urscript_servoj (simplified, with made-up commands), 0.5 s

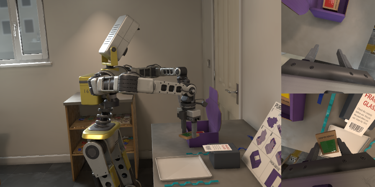R joints 100 46 -110 88 98 -78 -6, 497 -259 120, 0 0 -100, 72 -69 0, 57. L joints 81 64 -80 110 91 -78 -33, 441 243 150, 14 -24 -96, -97 -21 -9, 60. Torso joints 460. Base. Camera 614 -1615 565, -24 96 -18, 97 23 -6
right: servoj([1.7513, 0.8050, -1.9174, 1.5353, 1.7051, -1.3638, -0.1080])
right: rq_move(122)
left: servoj([1.4170, 1.1255, -1.3911, 1.9230, 1.5895, -1.3604, -0.5825])
left: rq_move(116)
set_torso([0.460])
set_base([0.000, 0.000, 0.0000])

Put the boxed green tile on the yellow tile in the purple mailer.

right: servoj([1.7073, 0.3956, -1.8902, 1.2729, 1.7722, -1.3632, 0.5377])
right: rq_move(131)
left: servoj([1.4146, 1.1265, -1.3921, 1.9233, 1.5882, -1.3568, -0.5836])
set_torso([0.461])
set_base([0.000, 0.000, 0.0004])
